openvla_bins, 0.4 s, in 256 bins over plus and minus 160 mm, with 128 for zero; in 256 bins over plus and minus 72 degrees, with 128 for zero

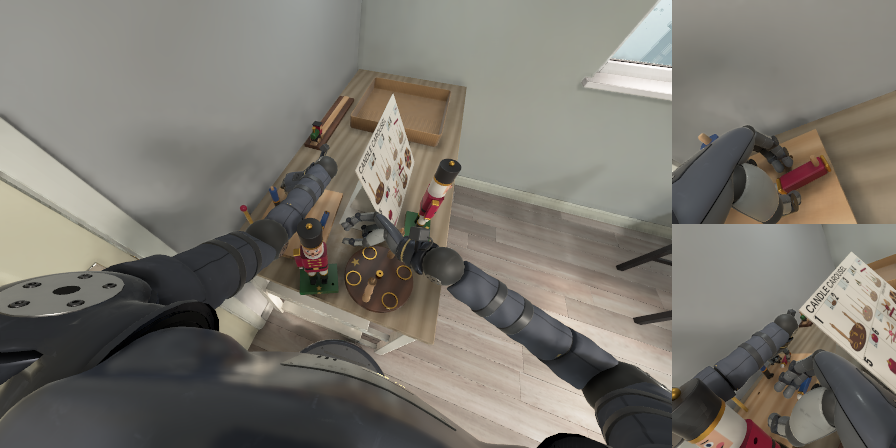R 30 22 553, -91 18 38, 7 -83 56, 25, tips 15 27 125, 24 67 126, 7 67 126, -9 40 66, -22 39 59. L -153 -128 869, -11 39 92, 98 18 4, 30, tips 15 -24 124, 23 -69 126, 7 -69 126, -10 -40 66, -21 -39 59. Base. Head 17 56. Camera 696, 0 -56 -83

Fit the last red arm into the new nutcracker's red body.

128 128 128 128 128 128 67 128 128 128 128 128 128 128 128 128 128 128 128 128 128 128 127 130 132 128 127 127 7 128 125 128 128 132 128 128 132 128 128 128 128 128 128 128 128 128 128 128 128
